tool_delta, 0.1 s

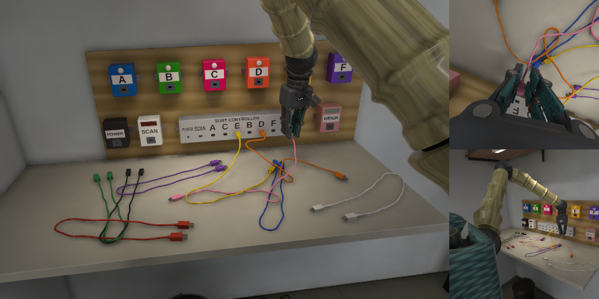R 196 399 937, -4 99 12, -95 0 -31, 16. Base. Camera 527, -1 44 90, 100 3 0

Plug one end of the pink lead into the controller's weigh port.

R482480519503499520484 B500500500
